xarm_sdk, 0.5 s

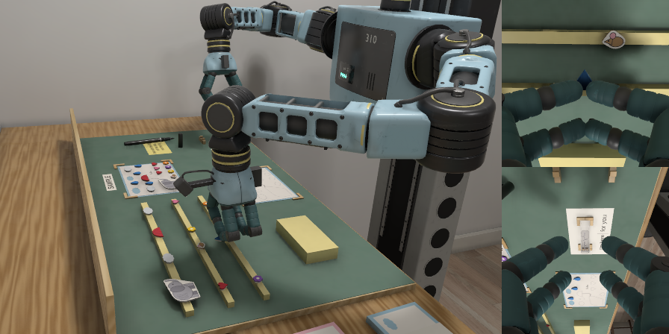R 337 -277 132, -1 26 -97, -100 0 0, 28, tips 19 -22 131, 19 22 131, -19 22 131, -19 -22 131. L 487 232 43, -6 0 -100, 0 -100 0, 2, tips 19 8 109, 19 -10 110, -19 -6 109, -19 7 108. Base. Camera 737 875 451, -36 -85 -37, -93 37 5
right.set_servo_cartesian([337.0, -277.2, 132.0, 179.7, 15.0, -89.8])
right.set_gripper_position(214)
right.move_thumb(18.8, -22.3, 131.3)
right.move_index(18.6, 22.0, 131.0)
right.move_middle(-18.6, 21.7, 131.3)
right.move_ring(-18.6, -21.7, 131.3)
left.set_servo_cartesian([487.4, 231.5, 42.5, 179.9, 3.5, 0.2])
left.set_gripper_position(14)
left.move_thumb(18.6, 8.2, 109.4)
left.move_index(18.6, -9.9, 109.7)
left.move_middle(-18.6, -6.3, 108.7)
left.move_ring(-18.6, 6.6, 108.2)
base.move(0.0, 0.0, 0.0)

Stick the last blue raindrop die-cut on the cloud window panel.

right.set_servo_cartesian([336.9, -277.5, 131.9, 179.8, 15.0, -89.8])
right.move_thumb(18.8, -22.7, 131.5)
right.move_index(18.6, 21.7, 130.9)
right.move_middle(-18.6, 21.6, 131.4)
right.move_ring(-18.6, -21.6, 131.3)
left.set_servo_cartesian([398.9, 109.9, 46.8, 180.0, 4.0, 0.7])
left.set_gripper_position(3)
left.move_thumb(18.6, 4.6, 107.3)
left.move_index(18.6, -4.8, 106.5)
left.move_middle(-18.6, -4.4, 107.4)
left.move_ring(-18.6, 5.1, 107.2)
